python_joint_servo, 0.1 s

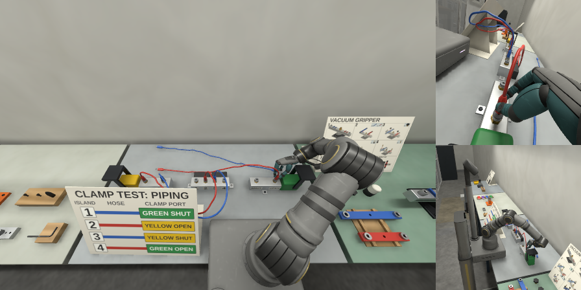R joints 47 43 13 90 24 91 -111, 355 -122 99, -43 28 -86, 26 95 18, 2, tips 15 30 103, 14 50 105, 5 38 52. Torso joints 580. Base. Camera 17 158 700, 66 0 -75, -1 -100 0
arm.servo_j([0.829, 0.759, 0.228, 1.569, 0.426, 1.594, -1.942])
arm.gripper.move(0.002)
arm.move_thumb(0.015, 0.030, 0.103)
arm.move_index(0.014, 0.050, 0.105)
arm.move_middle(0.005, 0.038, 0.052)
torso.move(0.580)
base.move(0.000, 0.000, 0.000)

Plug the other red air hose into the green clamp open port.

arm.servo_j([0.909, 0.613, 0.257, 1.753, 0.490, 1.417, -2.119])
arm.gripper.move(0.000)
arm.move_thumb(0.015, 0.052, 0.093)
arm.move_index(0.018, 0.024, 0.093)
arm.move_middle(0.005, 0.037, 0.053)
